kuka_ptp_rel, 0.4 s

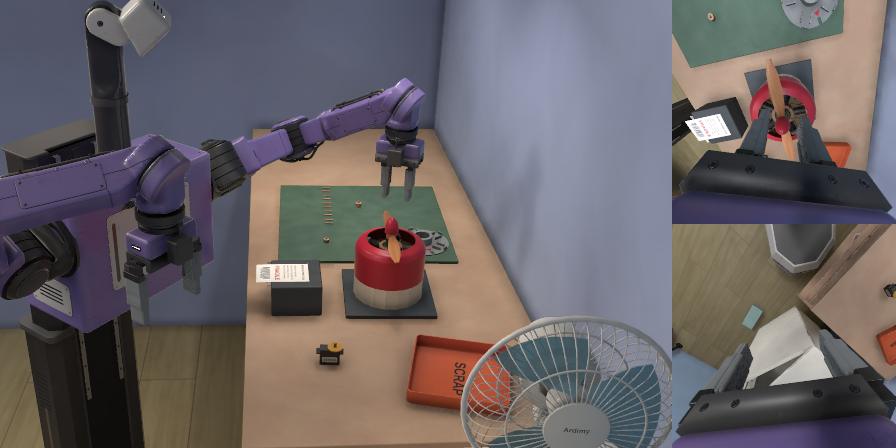R joints 152 53 62 116 -7 -121 98, 374 -199 1138, 0 0 -100, 0 100 0, 94. L joints 127 103 81 110 -13 -164 9, 340 521 1041, 0 0 -100, 96 27 0, 40. Torso joints 700. Base. Camera 1163 -921 1803, -50 74 -45, 82 57 3

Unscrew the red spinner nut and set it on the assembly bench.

R: PTP_REL {A1 0.04, A2 -0.07, A3 0.02, A4 -0.03, A5 0.07, A6 -0.02, A7 0.04}
L: PTP_REL {A1 -2.48, A2 -1.38, A3 0.51, A4 2.87, A5 -6.32, A6 8.56, A7 -32.67}
